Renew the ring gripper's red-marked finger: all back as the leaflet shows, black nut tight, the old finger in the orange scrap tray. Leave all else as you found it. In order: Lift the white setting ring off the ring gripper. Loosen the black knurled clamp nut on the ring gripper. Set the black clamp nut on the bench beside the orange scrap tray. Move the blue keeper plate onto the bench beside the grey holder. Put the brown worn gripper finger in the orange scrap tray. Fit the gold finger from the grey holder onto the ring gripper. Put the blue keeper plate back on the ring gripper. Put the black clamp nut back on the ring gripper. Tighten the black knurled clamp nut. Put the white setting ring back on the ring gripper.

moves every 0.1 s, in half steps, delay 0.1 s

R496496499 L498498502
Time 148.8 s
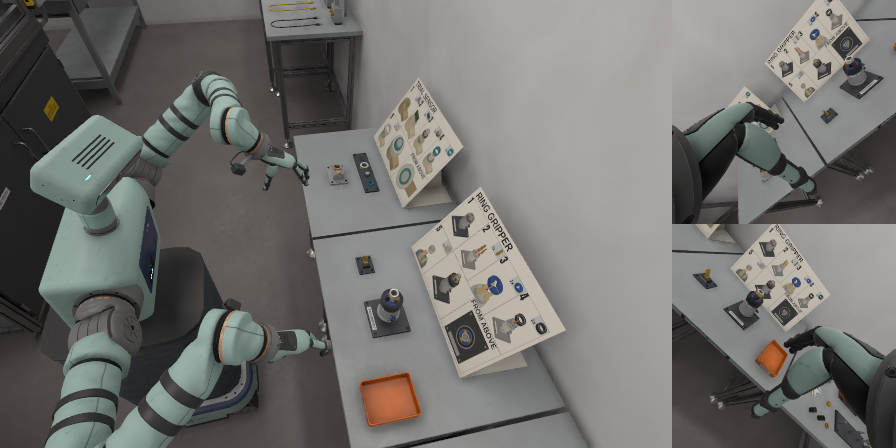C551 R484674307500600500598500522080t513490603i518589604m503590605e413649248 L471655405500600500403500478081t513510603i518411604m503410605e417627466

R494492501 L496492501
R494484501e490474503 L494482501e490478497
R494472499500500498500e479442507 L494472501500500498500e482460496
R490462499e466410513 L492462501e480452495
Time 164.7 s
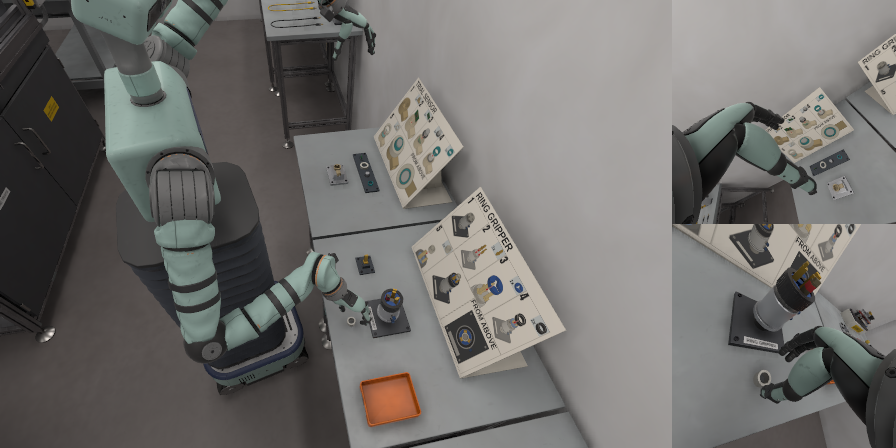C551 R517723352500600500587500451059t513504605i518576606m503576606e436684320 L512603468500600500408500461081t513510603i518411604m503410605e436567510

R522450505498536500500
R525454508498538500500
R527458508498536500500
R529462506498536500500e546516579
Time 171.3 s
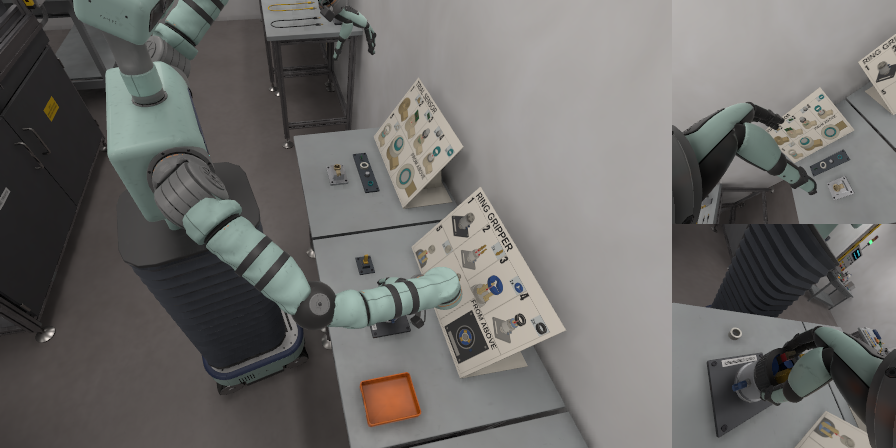C551 R541712355500600501410500543051t512507605i518570606m503571606e495652329 L512603468500600500408500461081t513510603i518411604m503410605e436567510

R500496498498440500500
R500496500498468500500
hold
hold
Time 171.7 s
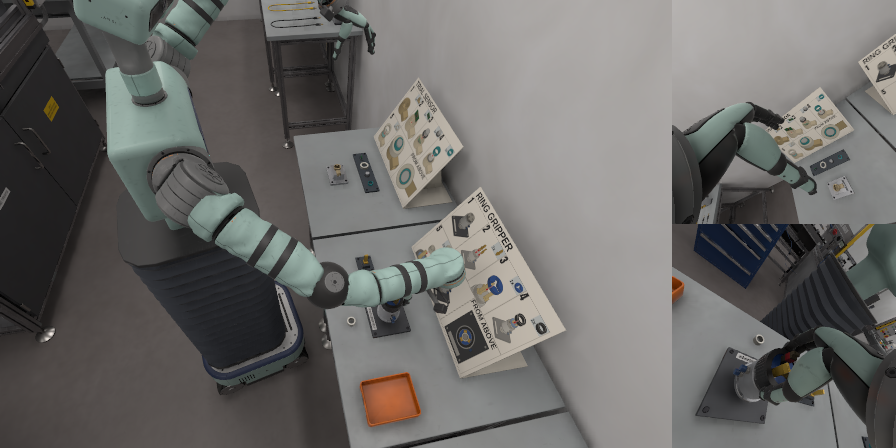C551 R541712355500600500401499516051t513507605i518570606m503571606e498651333 L512603468500600500408500461081t513510603i518411604m503410605e436567510

R498496498498502498500t500512499i500491499m501495499
R498496500498506498500t500504500i500497500m500498500
R498496500500508500500t500499500i500501500m500501500
R498496500500508500500t501499500i500501500m500501500
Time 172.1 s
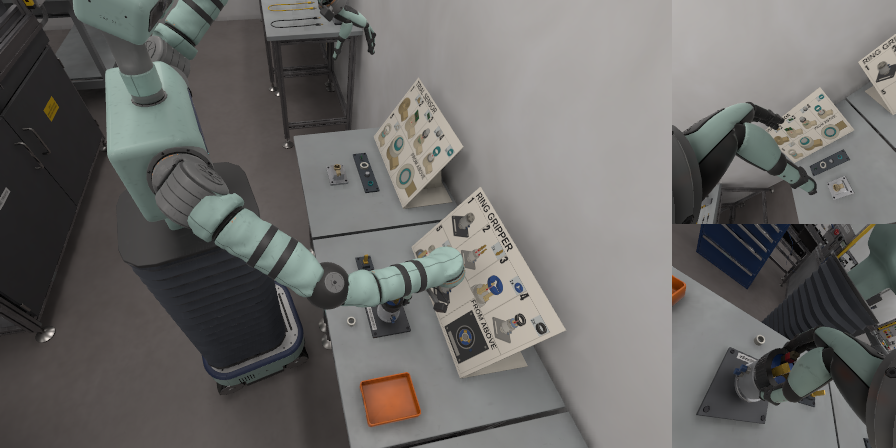C551 R541712355500600500402500518052t512506605i518571605m503571606e498651333 L512603468500600500408500461081t513510603i518411604m503410605e436567510

R498496500500508500500t501498500i500502500m500502500
R498496500500512500500t501497500i500502500m500502500
R498496502500534498500t500494500i500506500m500506500
R496498501500562498500i500507500m500508500
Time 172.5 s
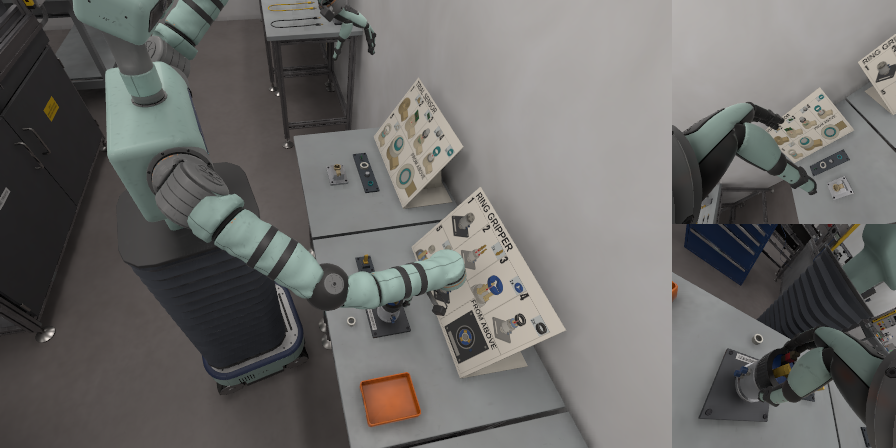C551 R541712355500600500404500528057t513504605i518573606m503574606e497651330 L512603468500600500408500461081t513510603i518411604m503410605e436567510

R494498501500584500500m501506500
R494496501500600500500m501502500
R495496503502608498500
R495496503502610498500e427520431
